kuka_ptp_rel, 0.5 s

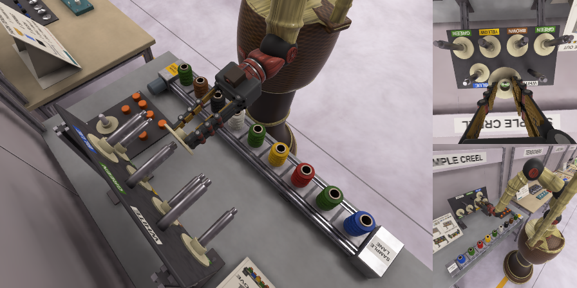R joints -51 12 46 102 38 -62 -12, 564 429 380, 93 30 -21, -30 95 0, 36. Torso joints 440. Base. Camera 617 723 820, -19 -47 -86, -91 41 -2

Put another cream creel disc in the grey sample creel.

PTP_REL {A1 3.10, A2 4.86, A3 -1.42, A4 -6.00, A5 -2.55, A6 2.69, A7 -0.69}
GRIP(22.1)
